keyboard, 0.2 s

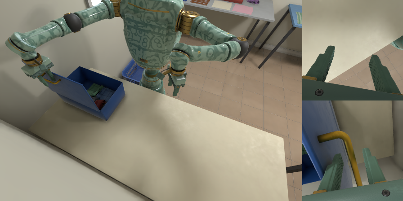R -524 550 488, -3 100 -6, -42 -7 -91, 33. L 116 548 444, -1 100 1, -26 -1 96, 58. Base. Camera 960, 1 83 56, 100 -1 0

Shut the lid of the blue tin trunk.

-
